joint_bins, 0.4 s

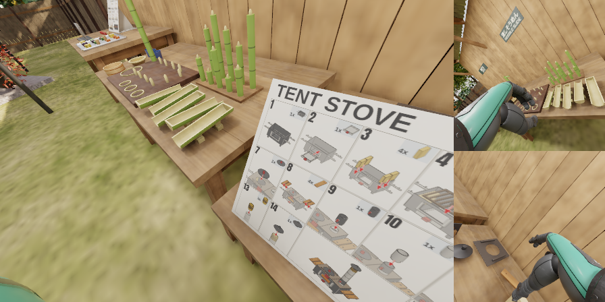R joints 90 132 -44 126 116 -36 5, 479 -441 314, 46 1 -89, 89 0 46, 96, tips 16 -13 123, 24 106 124, 6 106 126, -10 40 66, -21 39 59. L joints 33 67 77 115 86 -110 3, 361 502 386, 48 0 -88, -88 0 -48, 20, tips 15 -30 124, 24 -64 125, 6 -65 125, -10 -41 66, -21 -39 60. Torso joints 49. Base. Head 20 23. Camera 273 32 390, 62 32 -72, 31 -94 -15

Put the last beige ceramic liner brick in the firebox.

128 128 127 128 128 128 127 255 128 128 128 128 128 128 128 128 128 128 128 128 128 128 128 128 128 128 128 128 128 128 53 128 128 128 128 128 128 128 128 128 128 128 128 128 128 128 128 122 105 119 128 128
